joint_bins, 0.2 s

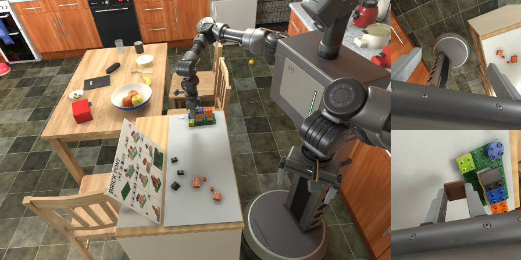R joints 88 66 -114 110 -66 -10 -22, 414 -452 117, 1 0 -100, -43 -90 0, 31. L joints 153 51 -121 135 -80 41 -153, 351 340 462, 0 0 -100, 64 -77 0, 110. Torso joints 884. Base. Camera 701 633 1078, -19 -70 -69, -94 33 -8

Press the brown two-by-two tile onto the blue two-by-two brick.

135 151 129 143 120 127 101 3 128 128 128 128 128 128 127 255 128 128 128 128
